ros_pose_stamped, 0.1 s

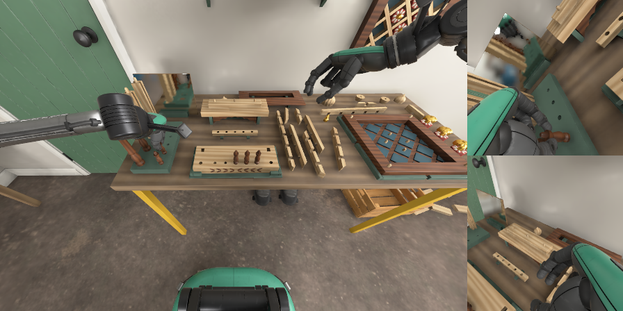R 555 -210 210, -20 54 -82, 94 34 0, 28, tips 15 25 124, 24 68 126, 6 68 125, -10 41 66, -22 39 60. L 512 228 70, 5 26 -96, -100 0 -6, 3, tips 15 -33 124, 16 -57 125, 7 -43 71, -10 -40 63, -21 -39 57. Base. Head 0 38. Camera 182 0 422, 63 0 -78, 0 -100 0
right_pose: {position: {x: 0.5552, y: -0.2102, z: 0.2105}, orientation: {x: -0.546, y: -0.783, z: -0.171, w: 0.245}}
right_gripper: {position: 0.0279}
right_thumb: {thumb_x: 0.0151, thumb_y: 0.0251, thumb_z: 0.1243}
right_index: {index_x: 0.0239, index_y: 0.0684, index_z: 0.1255}
right_middle: {middle_x: 0.0060, middle_y: 0.0678, middle_z: 0.1254}
right_ring: {ring_x: -0.0099, ring_y: 0.0407, ring_z: 0.0661}
right_little: {little_x: -0.0216, little_y: 0.0394, little_z: 0.0596}
left_pose: {position: {x: 0.5121, y: 0.2277, z: 0.0701}, orientation: {x: -0.704, y: 0.697, z: 0.073, w: 0.112}}
left_gripper: {position: 0.0025}
left_thumb: {thumb_x: 0.0150, thumb_y: -0.0328, thumb_z: 0.1239}
left_index: {index_x: 0.0165, index_y: -0.0574, index_z: 0.1250}
left_middle: {middle_x: 0.0065, middle_y: -0.0433, middle_z: 0.0711}
left_ring: {ring_x: -0.0098, ring_y: -0.0403, ring_z: 0.0633}
left_little: {little_x: -0.0210, little_y: -0.0392, little_z: 0.0567}
base: {forward: 0.0000, left: 0.0000, turn_left: 0.000}
head: {pan: 0.000, tilt: 0.668}

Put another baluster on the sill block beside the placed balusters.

right_pose: {position: {x: 0.5552, y: -0.2101, z: 0.2105}, orientation: {x: -0.546, y: -0.783, z: -0.171, w: 0.245}}
right_gripper: {position: 0.0280}
right_thumb: {thumb_x: 0.0152, thumb_y: 0.0246, thumb_z: 0.1244}
right_index: {index_x: 0.0238, index_y: 0.0678, index_z: 0.1257}
right_middle: {middle_x: 0.0060, middle_y: 0.0675, middle_z: 0.1249}
right_ring: {ring_x: -0.0100, ring_y: 0.0403, ring_z: 0.0656}
right_little: {little_x: -0.0213, little_y: 0.0393, little_z: 0.0600}
left_pose: {position: {x: 0.5114, y: 0.2247, z: 0.0881}, orientation: {x: -0.704, y: 0.697, z: 0.072, w: 0.112}}
left_gripper: {position: 0.0000}
left_thumb: {thumb_x: 0.0167, thumb_y: -0.0432, thumb_z: 0.1205}
left_index: {index_x: 0.0176, index_y: -0.0471, index_z: 0.1218}
left_middle: {middle_x: 0.0065, middle_y: -0.0433, middle_z: 0.0681}
left_ring: {ring_x: -0.0098, ring_y: -0.0403, ring_z: 0.0612}
left_little: {little_x: -0.0205, little_y: -0.0397, little_z: 0.0548}
base: {forward: 0.0000, left: 0.0002, turn_left: 0.000}
head: {pan: 0.003, tilt: 0.667}
